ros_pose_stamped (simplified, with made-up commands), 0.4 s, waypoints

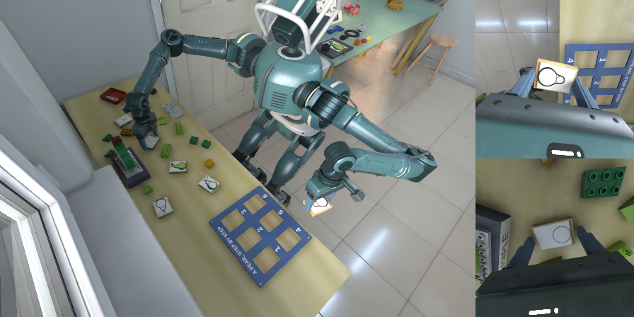R 553 -254 23, 0 0 -100, -82 -57 0, 83. L 290 420 142, 2 8 -100, 97 -24 0, 72. Base. Camera 740 517 798, -43 -46 -78, -77 64 5
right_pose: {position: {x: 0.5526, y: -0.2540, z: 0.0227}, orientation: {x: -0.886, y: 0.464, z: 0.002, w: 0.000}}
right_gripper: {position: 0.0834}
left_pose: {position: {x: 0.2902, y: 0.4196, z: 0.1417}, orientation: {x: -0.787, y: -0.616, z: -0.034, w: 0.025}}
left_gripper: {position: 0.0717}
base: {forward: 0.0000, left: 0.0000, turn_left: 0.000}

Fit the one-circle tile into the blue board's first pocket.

right_pose: {position: {x: 0.5526, y: -0.2540, z: 0.0207}, orientation: {x: -0.889, y: 0.457, z: 0.002, w: 0.001}}
right_gripper: {position: 0.0630}
left_pose: {position: {x: 0.2895, y: 0.4195, z: 0.1418}, orientation: {x: -0.786, y: -0.616, z: -0.032, w: 0.021}}
left_gripper: {position: 0.0630}
base: {forward: 0.0000, left: 0.0001, turn_left: 0.000}
